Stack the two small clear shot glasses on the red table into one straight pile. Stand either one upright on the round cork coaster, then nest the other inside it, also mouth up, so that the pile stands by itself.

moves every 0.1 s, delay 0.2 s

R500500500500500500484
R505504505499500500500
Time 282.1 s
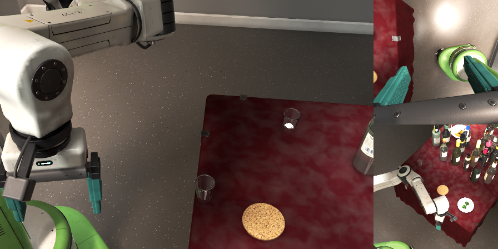C543 R454620330494599492402493482094e481586414

R514509512497499499500
R525515520495498498500
R530520525493498497500
R533523528491498497500
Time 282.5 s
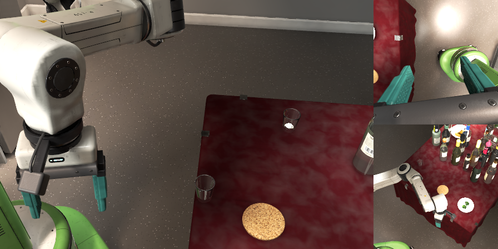C543 R458623334496599488402494481078e485587417

R533524529490497497500
R533524530489497496500e535517549
R533525531489497496500e531521549
R533526531489496496500e527522551
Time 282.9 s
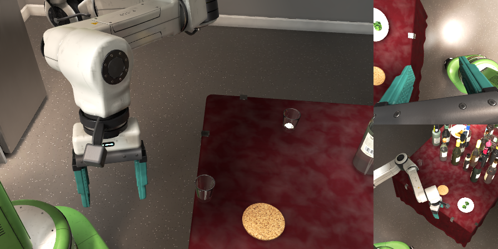C543 R472633346501597475402496478078e502591436

R531526531489496496500e523523553
R529526531488497495500e519528553
R529527532488497495500
R527528533488497496500
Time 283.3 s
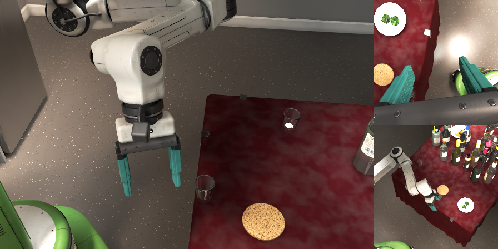C543 R486644359509591459404498474078e514600458

R525529533489496496500
R524529533489496496500
R523529533489497496500
R521529533490498496500
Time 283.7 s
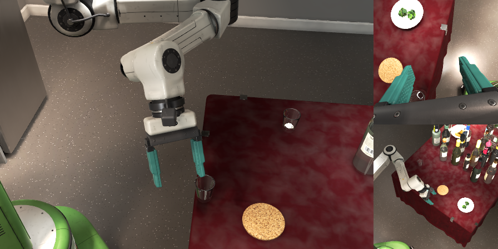C543 R497656373517581445405499469078e519615482

R519529530492498496500
R517527525493497497500
R514525520495498498500
R511522514497499499500e486522522
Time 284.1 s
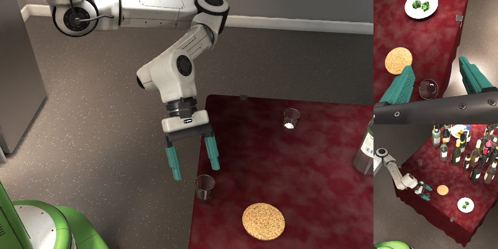C543 R506668386524572435406500466078e515635505

R507519507e491514513
R504512503e495509505
R501505501500500499500e498504502
Re500500501
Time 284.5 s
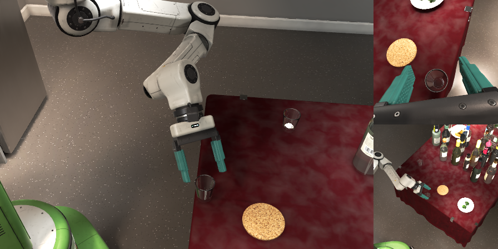C543 R510677391525569432406499465078e509646515

hold
hold
R501505500
R502514501
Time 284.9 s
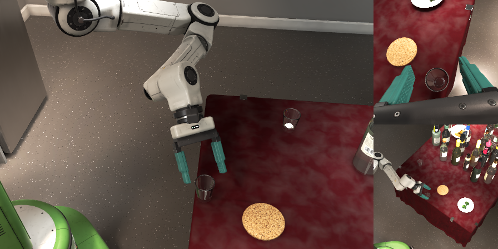C543 R510678392526568432406500465078e508647515

R502520502
R502521502
R501517501
R501513501
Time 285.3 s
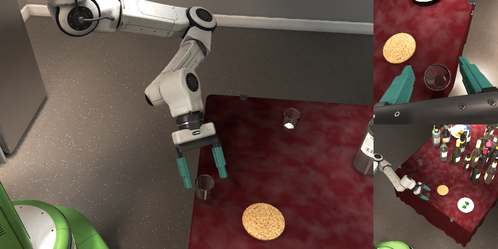C543 R511684392526568432406500465078e506651516

R499508500
Re500500500
R500500500
R500499500500500500492
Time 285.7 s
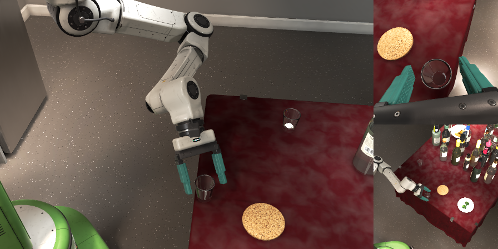C543 R511689392526568432406500465078e504655517

R500500500
hold
hold
R500500500500500500492
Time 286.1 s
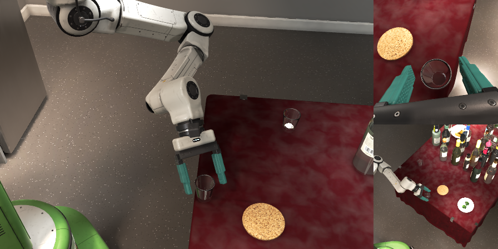C543 R511689392526568432406500465074e504655517

hold
R500500500500500500492
hold
R500500500500500500492
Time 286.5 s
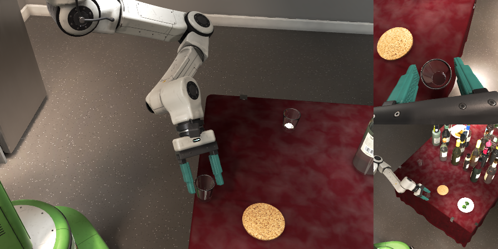C543 R511689392526568432406500465058e504655517

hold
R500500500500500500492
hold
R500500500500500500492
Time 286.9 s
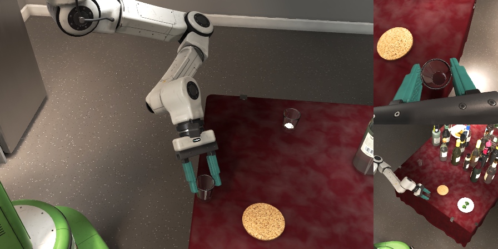C543 R511689392526568432406500465049e504655517

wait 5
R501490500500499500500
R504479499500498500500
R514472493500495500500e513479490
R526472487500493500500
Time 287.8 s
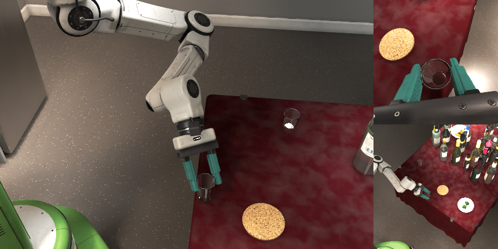C543 R511686392527568432407500464049e505654517

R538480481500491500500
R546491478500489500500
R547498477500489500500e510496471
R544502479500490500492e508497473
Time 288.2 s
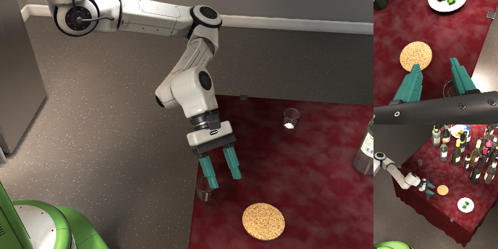C543 R524677386534569436411500454047e510646510

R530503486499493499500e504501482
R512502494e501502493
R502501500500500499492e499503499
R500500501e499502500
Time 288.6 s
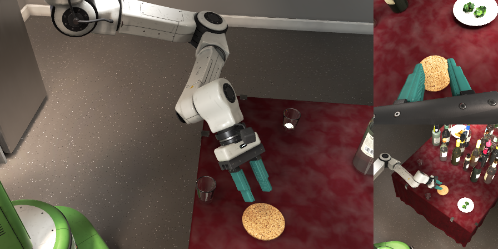C543 R539678379541568440418500443041e514645499

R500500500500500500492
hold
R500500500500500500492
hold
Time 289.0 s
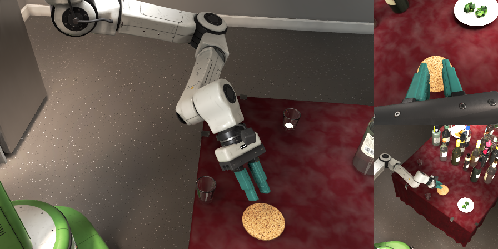C543 R540678379542568440418500443025e513646499

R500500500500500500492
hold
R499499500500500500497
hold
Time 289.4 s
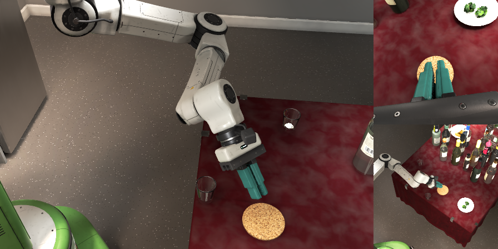C543 R540678379542568440418500443008e513646499

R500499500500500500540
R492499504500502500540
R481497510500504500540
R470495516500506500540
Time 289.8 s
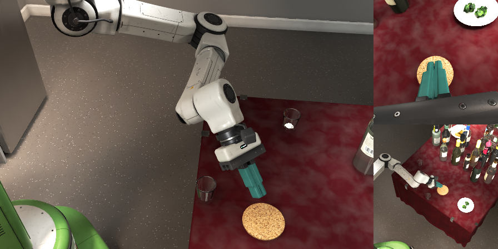C543 R539677379541568440417500444001e513646499

R463494519500508500540e494498525
R460496521500510500540e493496526
R461498520500510500540e492498525
R466503517501509501540
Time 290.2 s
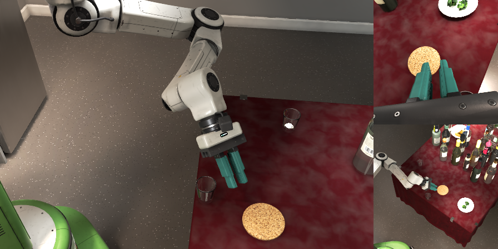C543 R526675386535568436412500452022e511646507

R472507513501507501540
R480511508500505501534
R489513504500503500500
R496510502
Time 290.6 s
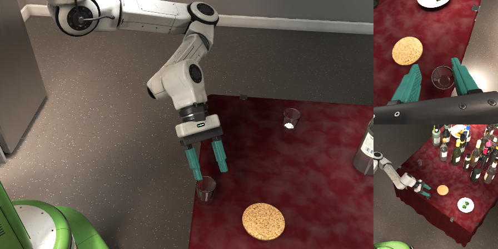C543 R512677393527569432407500463058e508647516

R499505501
hold
hold
R501506498
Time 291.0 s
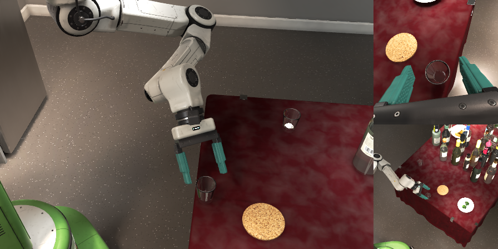C543 R511681394526569432407500464078e506650518

R502512496
R502515495e498509496
R501514495e499507497
R501512497
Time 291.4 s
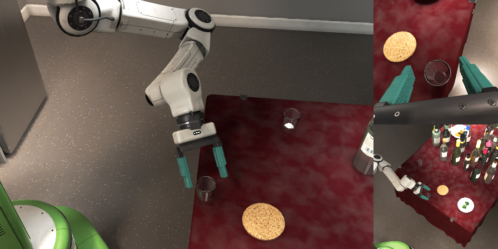C543 R511684393526569432407500464078e505652517

R501508498
hold
R500501499
hold
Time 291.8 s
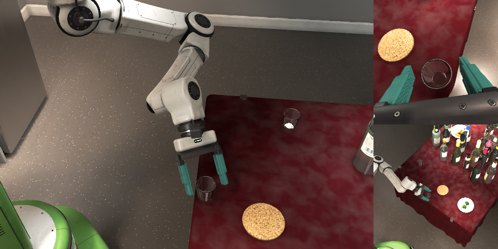C543 R512689391526569432407500464078e505655516

R500500500500500500492
R500500500
hold
hold
R499500500500500500492
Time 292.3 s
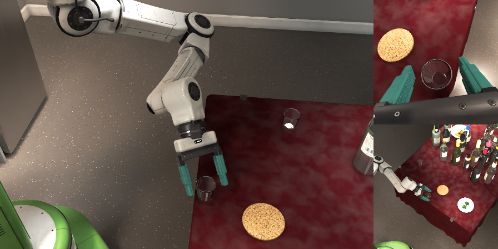C543 R512689391526569432407500464073e505655516

hold
R500500500500500500492
hold
R500500500500500500492
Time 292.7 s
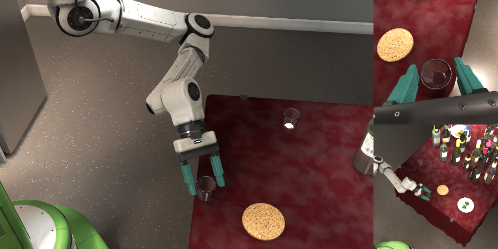C543 R512689391526569432407500464058e505655516

hold
R500499500500500500492
hold
R500500500500500500492
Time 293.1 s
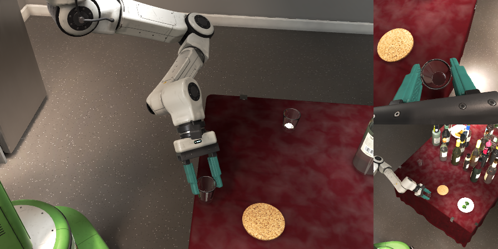C543 R512689391526569432407500464049e505655516

hold
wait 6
R500489499500499500500
R503479498500498500500
R514473494500496500500
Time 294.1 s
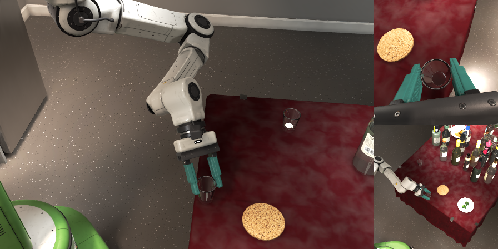C543 R512689391526568432407500464048e505656516

R526472489500493500500e514478485
R538480483500490500500e514482478
R545490479500489500500e512490474
R547498479500489500500e509497473
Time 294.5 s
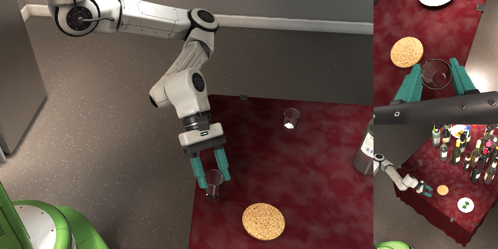C543 R518679389530569434409500459048e509649512

R544502481500490499500e507498475
R537506484499492499500
R529509487499494500500
R519513491500496500500
